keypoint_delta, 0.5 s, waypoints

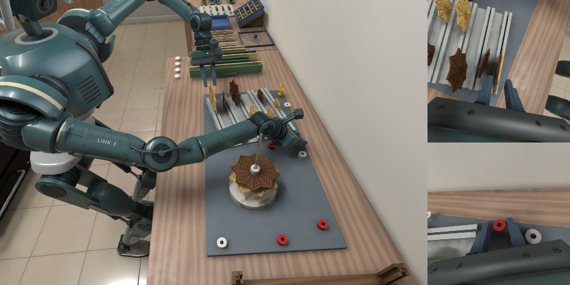R 276 602 567, 74 61 28, 36 -1 -93, 34. L -33 506 781, 11 89 -44, -97 1 -24, 24. Base. Camera 635, -3 73 68, 100 4 0

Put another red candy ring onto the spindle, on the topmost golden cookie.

R502501501505500488496500510 L499503499520500505485499497 B500500500
